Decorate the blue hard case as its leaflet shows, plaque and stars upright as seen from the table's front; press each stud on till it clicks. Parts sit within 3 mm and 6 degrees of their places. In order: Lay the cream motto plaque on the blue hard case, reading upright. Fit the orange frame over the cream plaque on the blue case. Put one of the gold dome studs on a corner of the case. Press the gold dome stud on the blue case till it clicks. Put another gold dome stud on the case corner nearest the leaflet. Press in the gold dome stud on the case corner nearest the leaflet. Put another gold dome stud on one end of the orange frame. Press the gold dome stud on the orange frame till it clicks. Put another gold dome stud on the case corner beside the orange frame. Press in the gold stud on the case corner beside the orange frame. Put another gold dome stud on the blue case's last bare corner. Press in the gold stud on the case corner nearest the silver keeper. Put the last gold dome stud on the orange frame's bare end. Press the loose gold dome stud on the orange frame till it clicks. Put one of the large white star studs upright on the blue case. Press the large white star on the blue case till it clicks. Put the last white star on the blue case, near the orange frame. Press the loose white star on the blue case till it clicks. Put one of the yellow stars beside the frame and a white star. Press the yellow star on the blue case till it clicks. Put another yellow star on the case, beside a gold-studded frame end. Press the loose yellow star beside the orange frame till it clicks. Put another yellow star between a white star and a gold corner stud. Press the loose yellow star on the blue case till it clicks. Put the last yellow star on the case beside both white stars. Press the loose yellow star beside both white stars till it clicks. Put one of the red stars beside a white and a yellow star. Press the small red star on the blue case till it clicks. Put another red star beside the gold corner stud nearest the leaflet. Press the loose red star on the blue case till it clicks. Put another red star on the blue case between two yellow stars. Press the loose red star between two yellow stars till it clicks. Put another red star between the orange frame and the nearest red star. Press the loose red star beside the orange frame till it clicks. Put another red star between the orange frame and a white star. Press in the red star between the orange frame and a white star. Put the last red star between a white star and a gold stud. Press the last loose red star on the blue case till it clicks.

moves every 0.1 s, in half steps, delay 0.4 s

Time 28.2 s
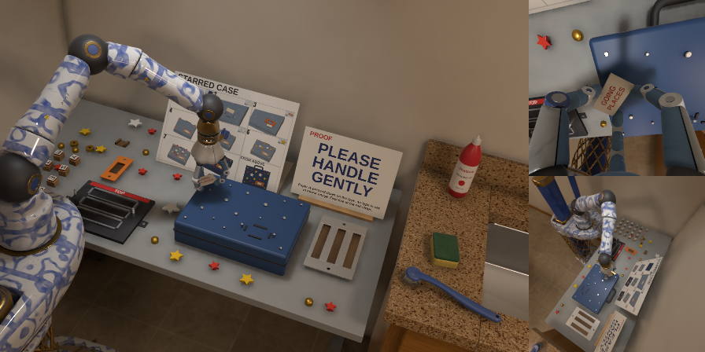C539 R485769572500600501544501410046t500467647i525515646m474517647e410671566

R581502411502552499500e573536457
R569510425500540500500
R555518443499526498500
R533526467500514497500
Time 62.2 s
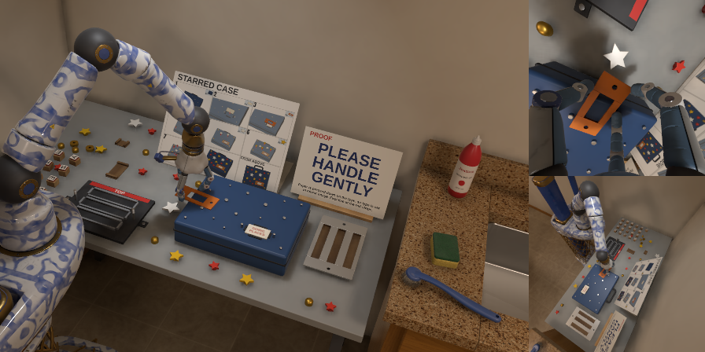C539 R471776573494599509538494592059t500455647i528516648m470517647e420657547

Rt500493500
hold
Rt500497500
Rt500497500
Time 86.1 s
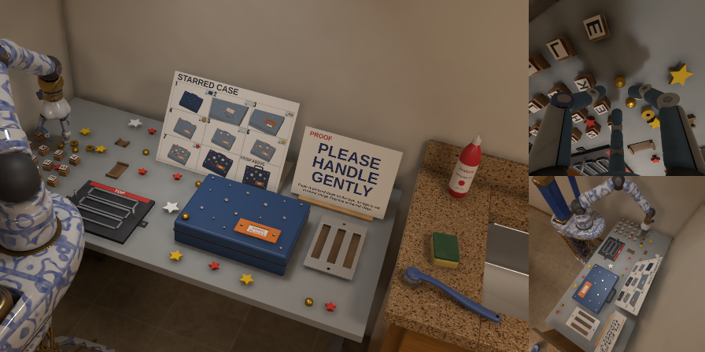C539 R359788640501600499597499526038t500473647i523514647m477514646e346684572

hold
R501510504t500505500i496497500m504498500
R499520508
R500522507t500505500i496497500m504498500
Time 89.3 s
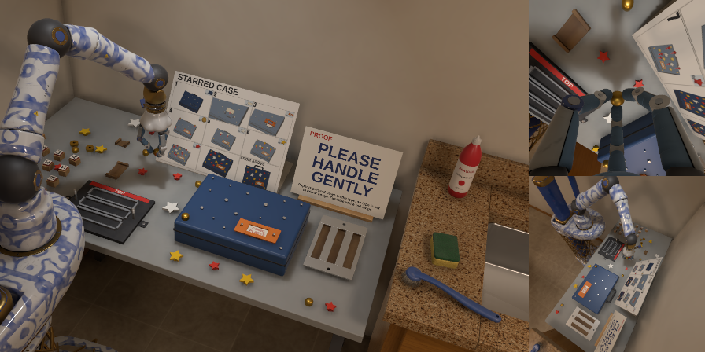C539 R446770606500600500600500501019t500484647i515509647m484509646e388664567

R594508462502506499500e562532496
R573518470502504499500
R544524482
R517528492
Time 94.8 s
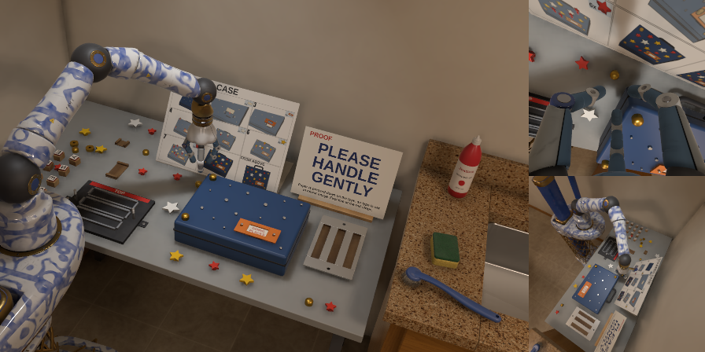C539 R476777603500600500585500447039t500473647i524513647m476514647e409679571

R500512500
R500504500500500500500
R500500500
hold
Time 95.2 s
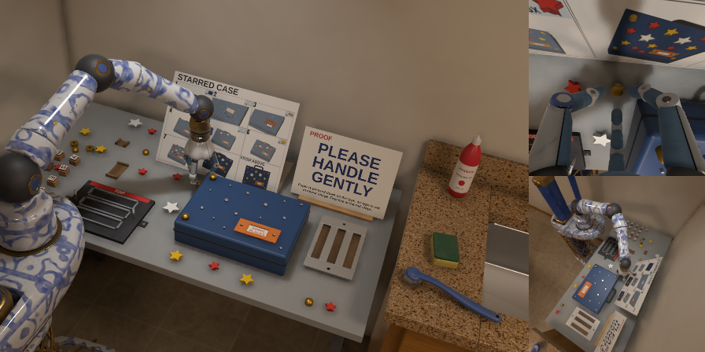C539 R475791604500600500571500429038t500473647i524513647m476514647e410689575

R502504499t500505500i494497500m505497500
R502516499
R502522499t500505500m505497500
R502518499t500505500i494497500m505497500
R500512500t500505500i494497500m505497500
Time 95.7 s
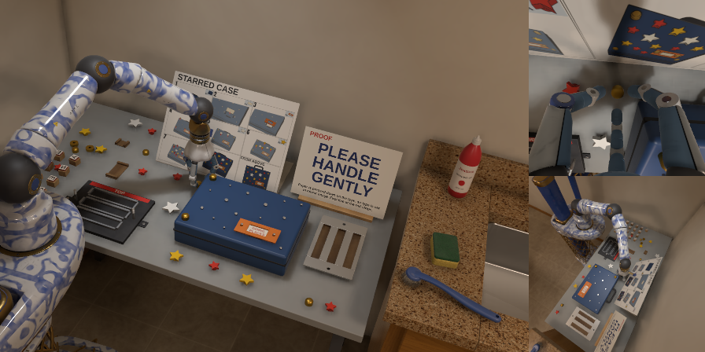C539 R475792604500600500571500429038t500473647i524513647m476514647e410690576

R500506500t500505500i494497500m505497500
Rt500505500i494497499m505497499
Rt500502499i496498498m503498498
Rt500503498i495497497m504498497
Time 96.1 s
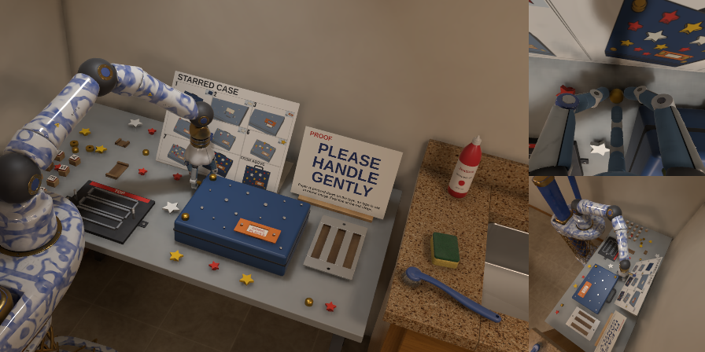C539 R476795604500600500571500429026t500479647i518510647m482511647e411692576

hold
Rm504498498
hold
R500496500
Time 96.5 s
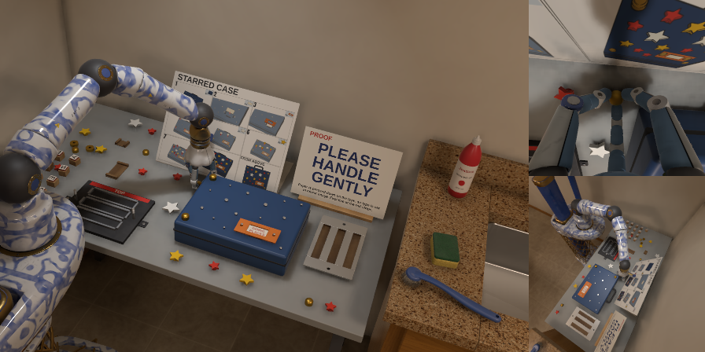C539 R476796604500600500571500429019t500482647i514508648m485509647e411692576

R500472500
R504444499
R508414491500498500500
R511392479500496500500e487438480
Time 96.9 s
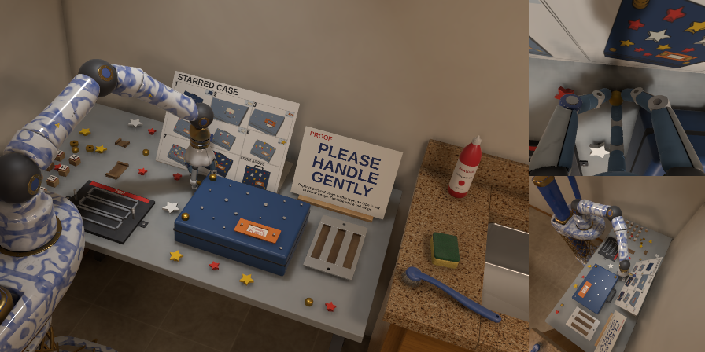C539 R476796604500600500571500429018t500482647i514508647m485509646e411693576

R520390460500494500500e492436473
R530404437498494501500e505442466
R543432415498494501500e521454464
R554458396498494501500e534464462
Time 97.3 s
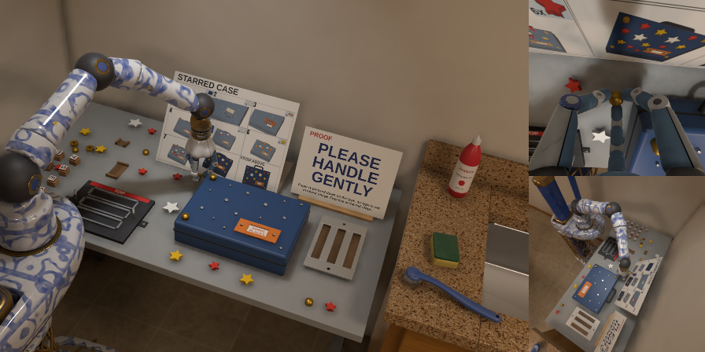C539 R476785603500600500571500430018t500482647i514508647m485509646e410685574

R563478384500494500500e545478461
R571490381500494500500
R579494385498492501500
R583494392498492501500
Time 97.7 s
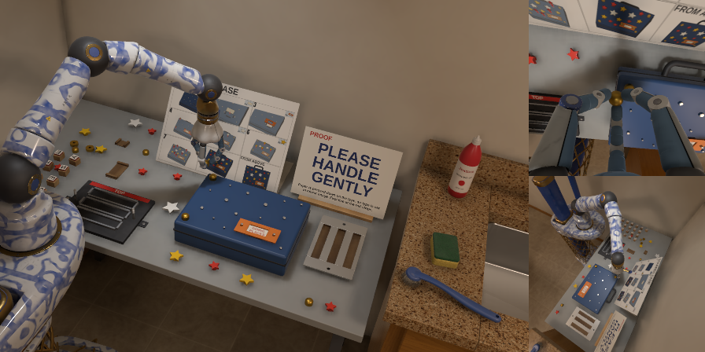C539 R483765590500600500574500433018t500482647i514508647m485509646e410672567

R591494398500494500500
R598496404500494500500
R601502411499494498500
R595510420500496497500
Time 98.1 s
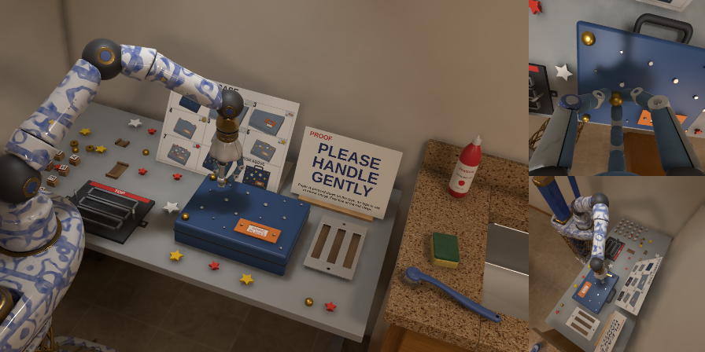C539 R498761564500600500578500437018t500482647i514508647m485509646e422669558

R579522435502496499500
R558536451
R533540475
R512534493
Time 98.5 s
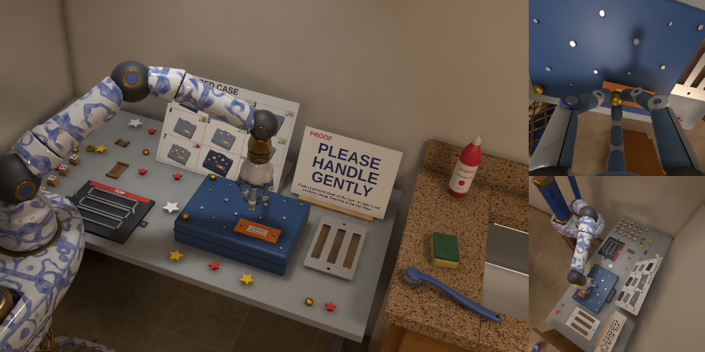C539 R519761543499600500581501441018t500482647i514508647m485509646e441677545

R501520502500500497500
hold
hold
hold
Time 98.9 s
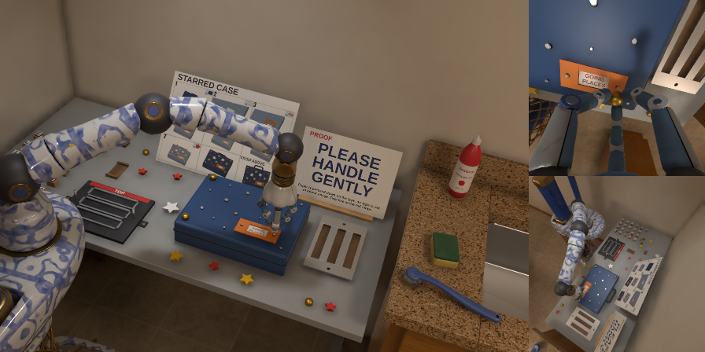C539 R532767531499600500582501443018t500482647i514508647m485509646e453689535

R500500500
hold
R500504500
R500508500
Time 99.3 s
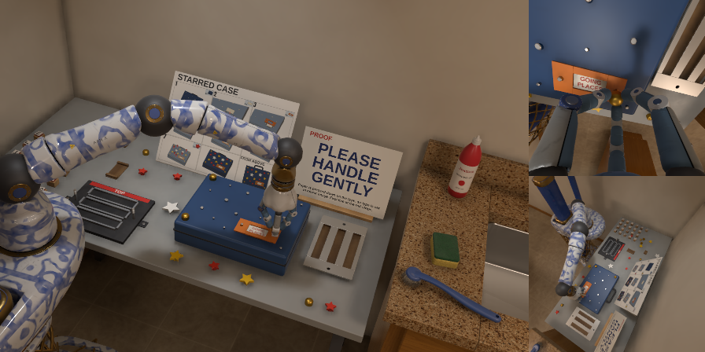C539 R532770531500600500582500443018t500482647i514508647m485509646e453690535

R500512500
R500514500
R500512500
R500508500
R500504500
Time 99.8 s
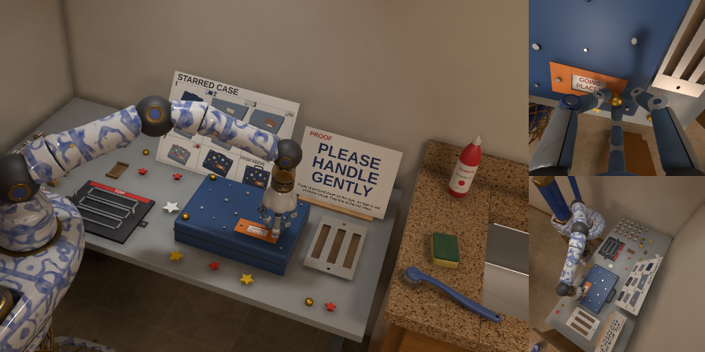C539 R532771531500600500582500443018t500482647i514508647m485509646e453690535

hold
hold
Rt500502499i498499499m501499499
Rt500501500i499500500m501500500
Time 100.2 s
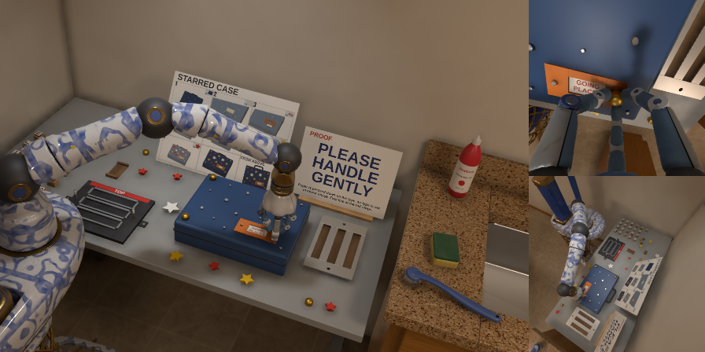C539 R532774531500600500582500443018t500482647i514508647m485509646e453692535

Rt500499500i501500500m499501500
Rt500498500i502501500m499501500
Rt500497500i502501500m498501500
Rt500497500i503502500m497501500
Rt500496500i506503500m496502500
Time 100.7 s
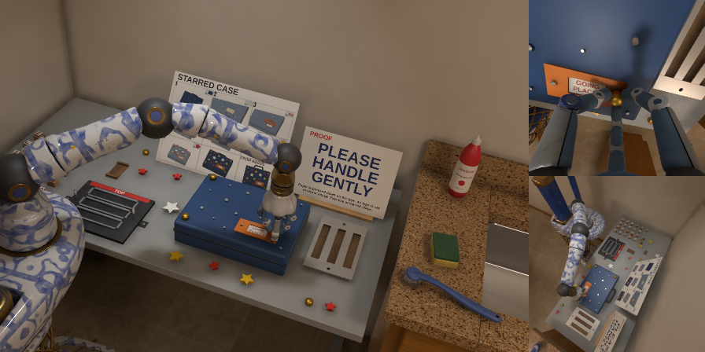C539 R532774531500600500582500443020t500482647i514509647m484509647e454692535

hold
hold
Rm499501500
hold
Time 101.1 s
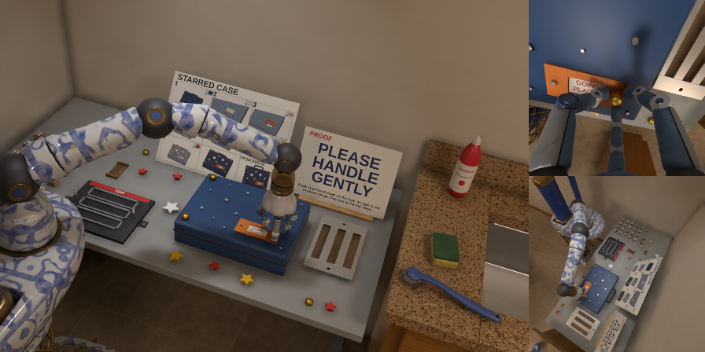C539 R532774531500600500582500443025t500478647i517510647m482510647e454692535

Ri500500499
R500492500
R500476500e494492505
R505470494
R516480488
R522494483
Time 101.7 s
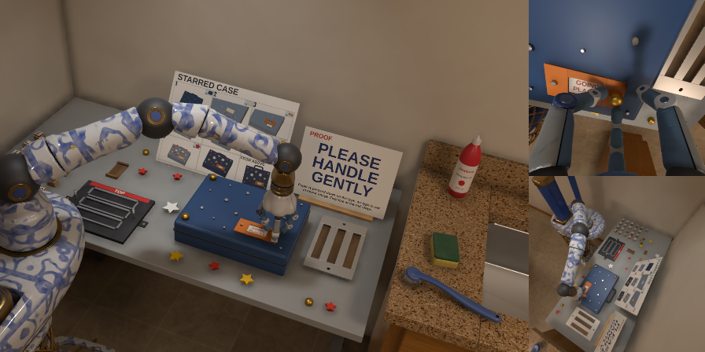C539 R532774531500600500582500443032t500476647i521512647m479512647e454692535

R519504486
R511510492
R503514498
R497514500
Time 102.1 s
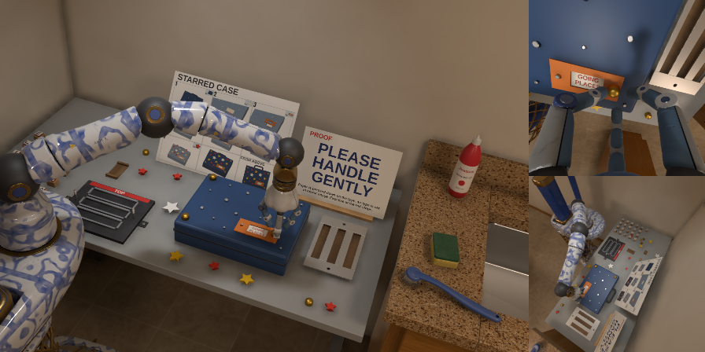C539 R534769530500600500582500443032t500476647i521512646m479512647e454691534

R497516502
R498516501
hold
Rt500496502
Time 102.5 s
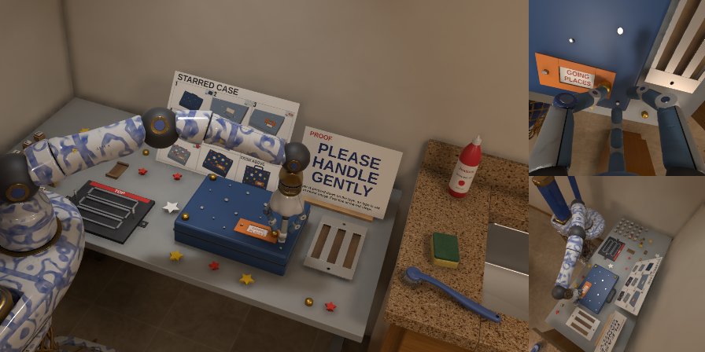C539 R537770528500600500582500443032t500476646i521512646m479512647e457695530

hold
Rt500495503
R500500500
R501478502t500494503
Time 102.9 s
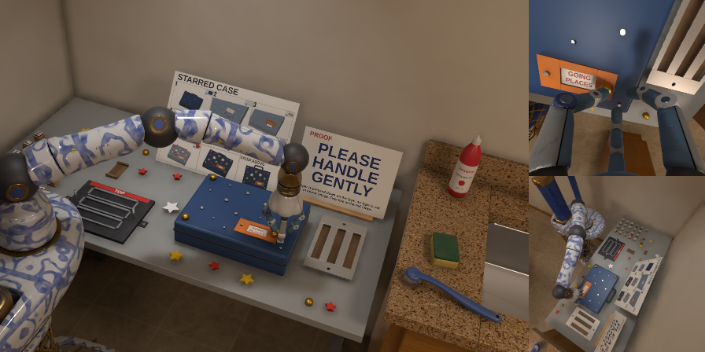C539 R536771528499600501582501443030t500479645i521512646m479512647e456695531

R501458502
R498448501t500500499
R500454500t500502499
R500468500t500503499
R500478500
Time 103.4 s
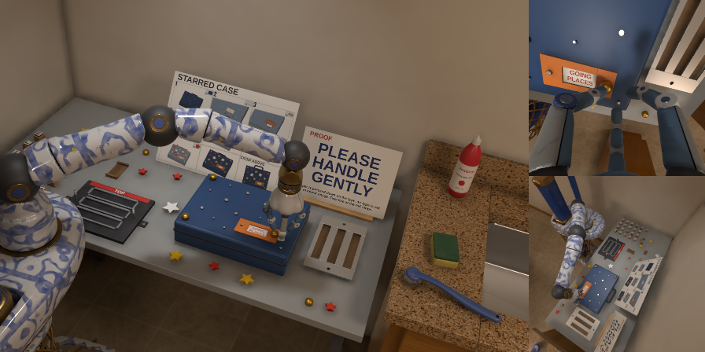C539 R536768529500600500582501443034t500474648i521512646m479512647e456694531

hold
hold
hold
hold
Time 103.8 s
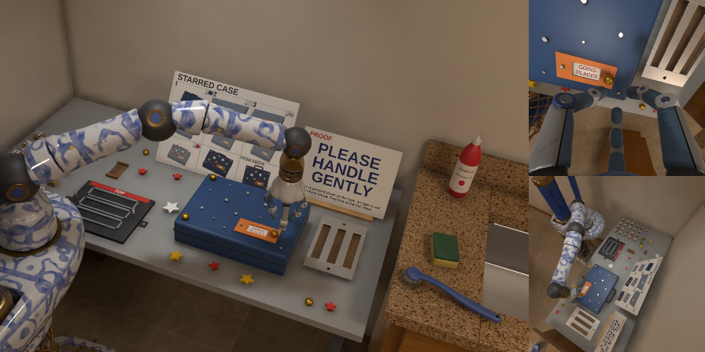C539 R536759529500600500582500443033t500475647i521512646m479512647e455690530

B501499500
B505492500
B514481500
B522470500
B527462500
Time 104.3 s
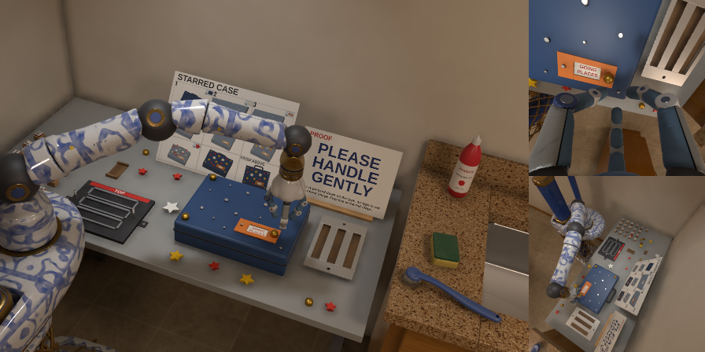C539 R536759529500600500582500443032t500476647i521512646m479512647e455689530

B528461500
B526464500
B519473500
B510486500
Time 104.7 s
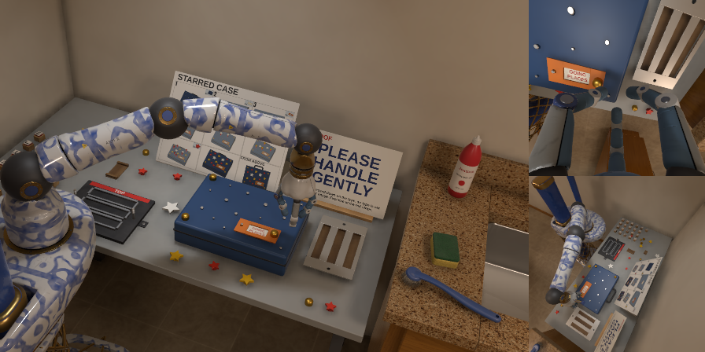C539 R545758532500600500582500443032t500476647i521512646m479512647e464689533

hold
hold
hold
R501486494t500499500i501501500m499501500
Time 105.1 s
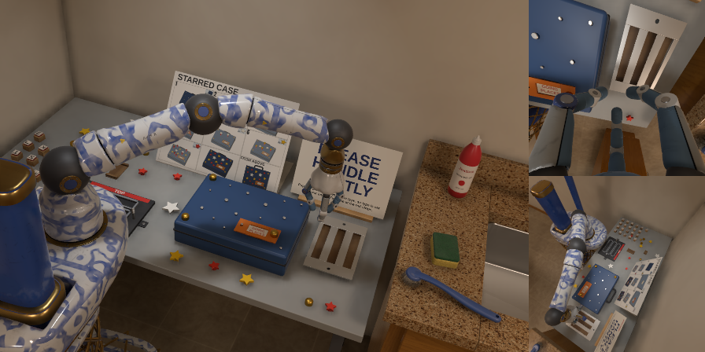C539 R563759539500600500582500443032t500476647i521512646m479512647e482689540

R498474487t500497500i502502500m498502500
R493490465500498500500
R493518440m498501500
R490542417500496500500
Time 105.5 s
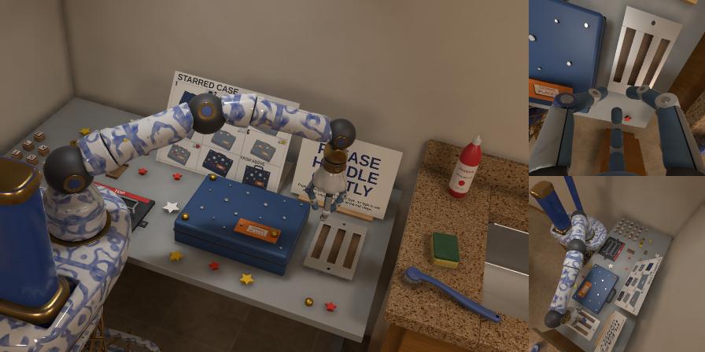C539 R564759539500600500582500443032t500476647i521512646m479512647e483689540

R488558404500494500500
R485568398500494500500
R485572398499494498500
R485572404499494498500
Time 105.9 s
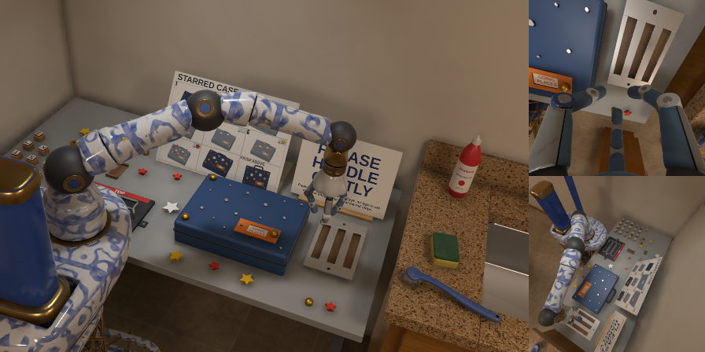C539 R562758531500600500582500443037t500473647i523514646m477514647e482686538

R488572414500494500500e516530465
R490568430
R493558450
R495546471499500498500
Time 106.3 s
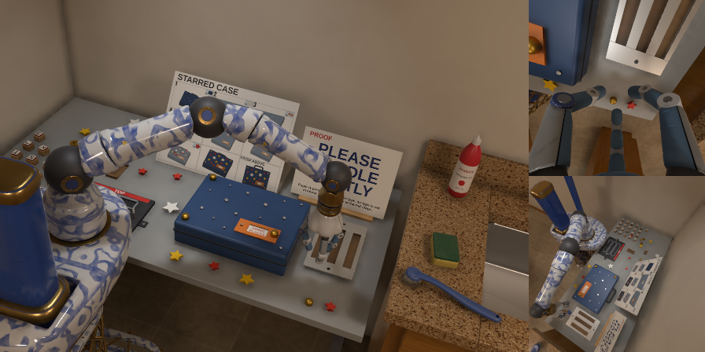C539 R559772509500600500585500447038t500473647i523514646m477514647e485687531

R499534488
R499518498
hold
hold
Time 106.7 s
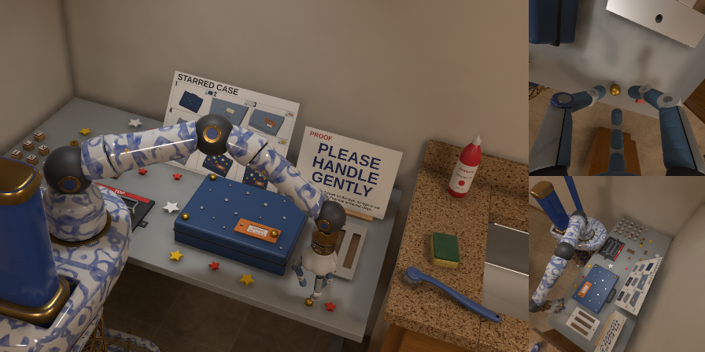C539 R557787494499600501586501450038t500473647i523514646m477514647e488694524

R498510504t500503500i499499500m503499500
R496520505t500506500i497497500m504497500
R497518502m504497500
R498514501t500506500i496498500m504497500
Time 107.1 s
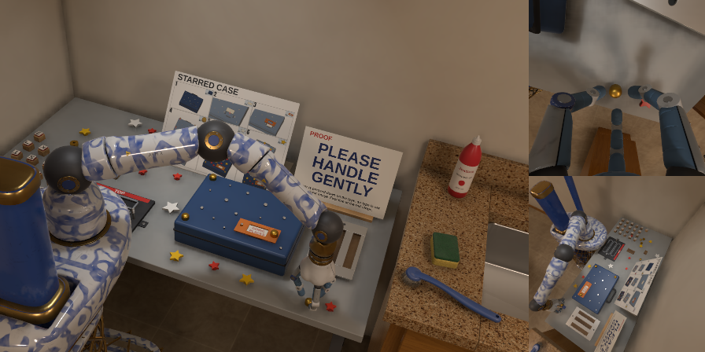C539 R557792492500600500586500450038t500473647i523514646m477514647e489696523

R500508500t500506500i496498500m505498500
R500502500t500505500i496498500m505498500
Rt500506500i496498500m505498500
Rt500506500i496498500m505497500
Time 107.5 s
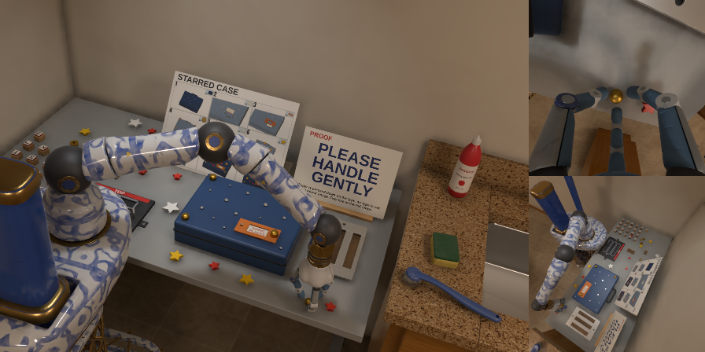C539 R556795493500600500586500450030t500478647i521512646m480511647e489697523

R500500500t500501499i499500500m501499499
Rt500503498i497498498m504497497
R500496500
R500476503500504500500m504497498
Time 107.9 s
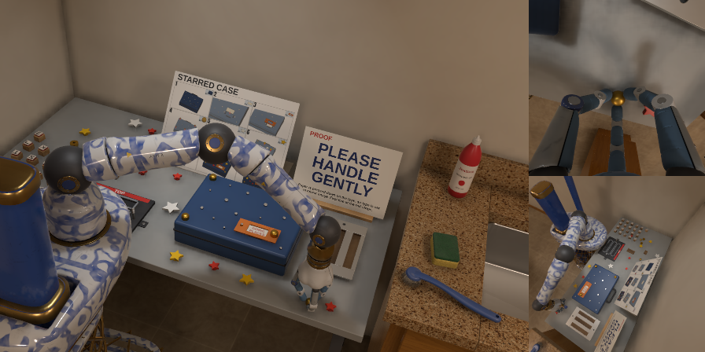C539 R556796493500600500586500450020t500484647i517510646m484510647e489698523

R499450508500514500500
R490432517500540500500
R481424527498564501500
R473432538500576503500e473458553
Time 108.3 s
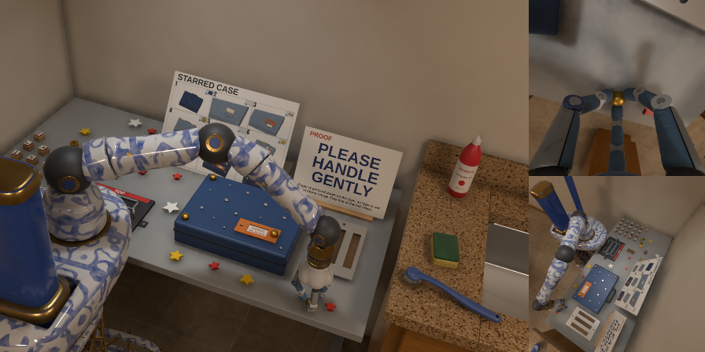C539 R556796493500600500586500450019t500485647i516510646m485509646e489698523

R469446546500580503500
R466458551498580501500
R461464555498580501500
R456470561500580503500
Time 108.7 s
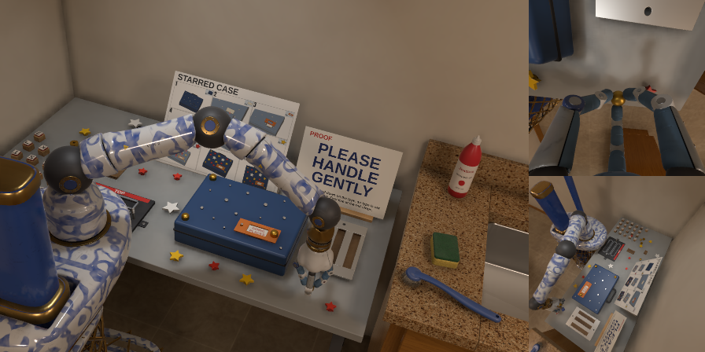C539 R554782496501600500568499427019t500485647i516509646m485509647e486688529

R454476565500576503500
R457486560498560501500
R465498549498542501500e468494547
R479512529500520503500e485506529
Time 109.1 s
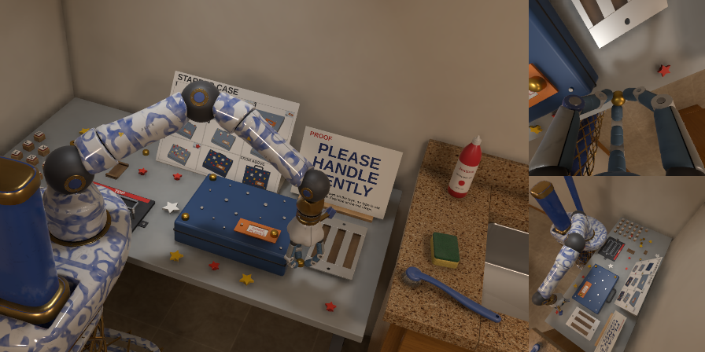C539 R546772507501600500514500401019t500485647i516509646m485509647e478680542

R491524512e498512511
R498518504e502508503
Re503504500
hold
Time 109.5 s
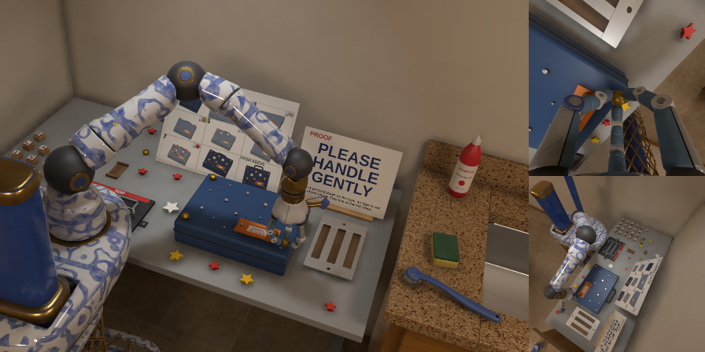C539 R537769520501600500468500405019t500485647i516509646m485509647e469676554

hold
R500502497
R499504496502500499500
R499508496
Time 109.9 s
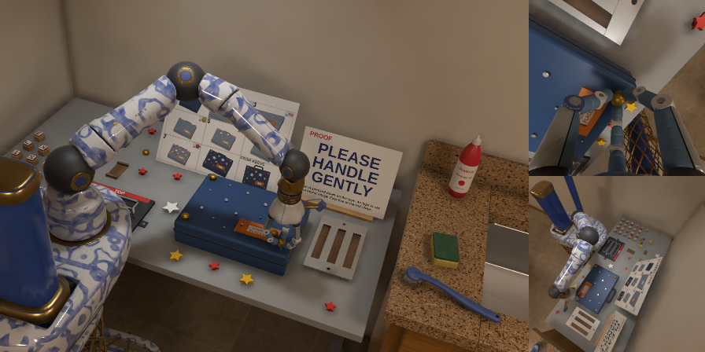C539 R536772522500600500466500406019t500485647i516509646m485509647e469678555

R499510498
R500508500
R500506500
R500508500
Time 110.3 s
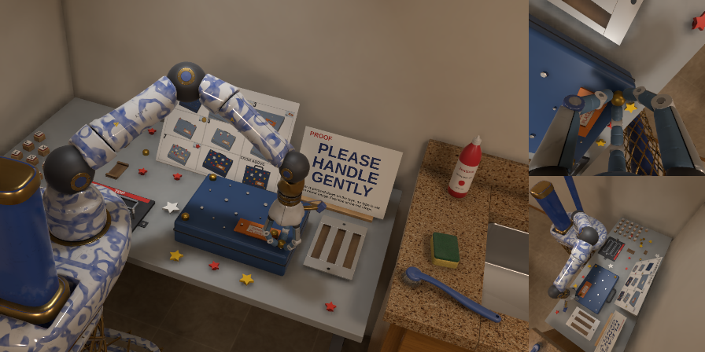C539 R536773522500600500466500406019t500485647i516509646m485509647e469678555

R498508501
hold
R500502500
Rm504499499
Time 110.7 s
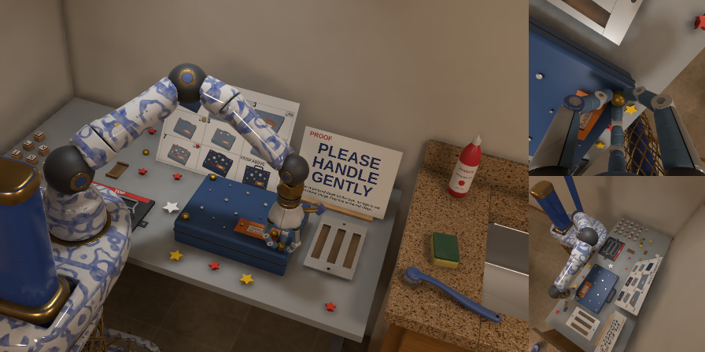C539 R536775521500600500466500406019t500485647i516509646m485509647e470679555

hold
Rt500502499i498499499m503499499
Rt500501500i499500500m501499500
Rt500499500i501500500m499500500
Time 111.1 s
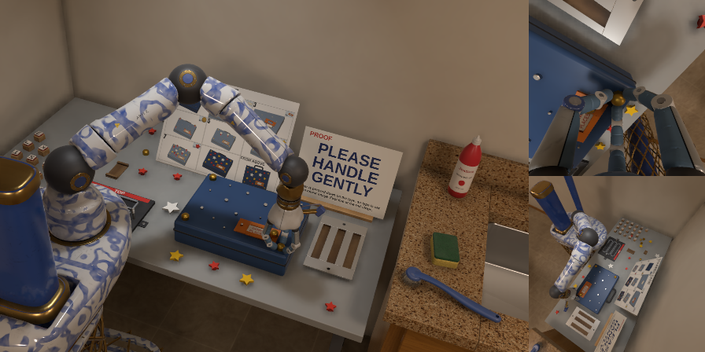C539 R536776521500600500466500406019t500485647i516509646m485509647e470679555

Rt500498500i501501500
Rt500498500i502501500m498501500
Rt500497500i502502500m497501500
Rt500493500i505503500m495503500
Ri503502500m496502499
Ri501501500
Rm499500500
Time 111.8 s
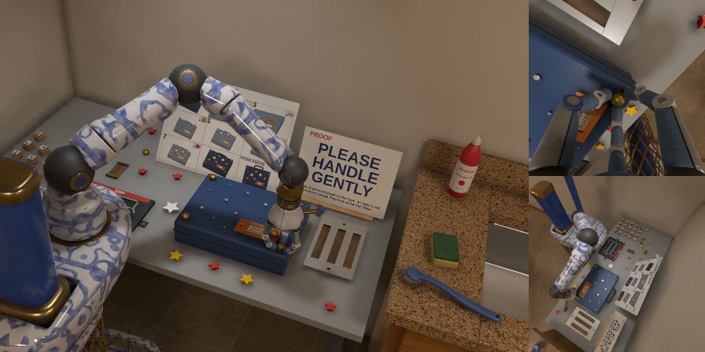C539 R536776521500600500466500406022t500483647i518510646m484510647e470679555

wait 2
R500496500
R500482500
R503470500
R514474502
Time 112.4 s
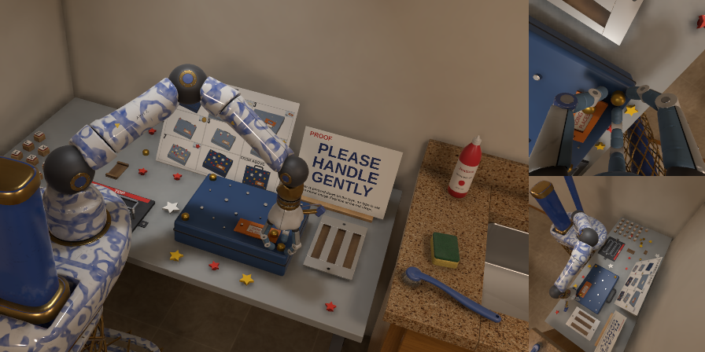C539 R536776521500600500466500406032t500476647i521512646m479512647e470679555

R527486502
R527500502
R518508501
R508512501
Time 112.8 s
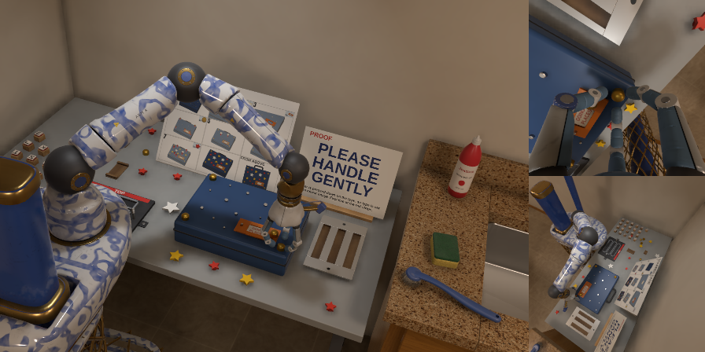C539 R536772521500600500466500406032t500476647i521512646m479512647e469677555

R502516499
R497516500
R497518500
R498518501
